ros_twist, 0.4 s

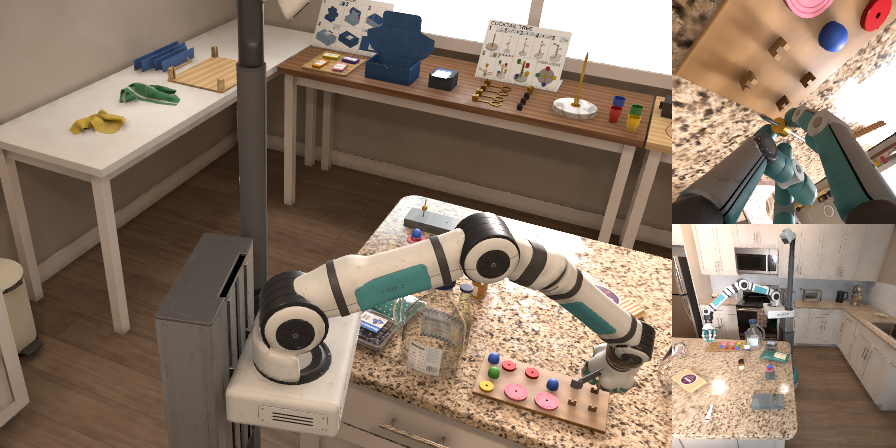R 713 299 79, 3 49 -87, 33 82 47, 40, tips 0 28 99, 15 -5 149, 18 24 147, -14 20 147, -14 -5 149. Base. Camera 264 -982 1204, -11 84 -52, 99 16 4

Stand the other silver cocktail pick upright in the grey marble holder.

twist: {linear: {x: 0.016, y: 0.083, z: 0.248}, angular: {x: 0.32, y: 0.54, z: -0.96}}
gripper: {position: 0.039}
thumb: {thumb_x: 0.000, thumb_y: 0.000, thumb_z: 0.000}
index: {index_x: 0.000, index_y: 0.000, index_z: 0.000}
middle: {middle_x: 0.000, middle_y: 0.000, middle_z: 0.000}
ring: {ring_x: 0.000, ring_y: 0.000, ring_z: 0.000}
little: {little_x: 0.000, little_y: 0.000, little_z: 0.000}
cmd_vel: {linear: {x: 0.000, y: 0.000}, angular: {z: 0.000}}
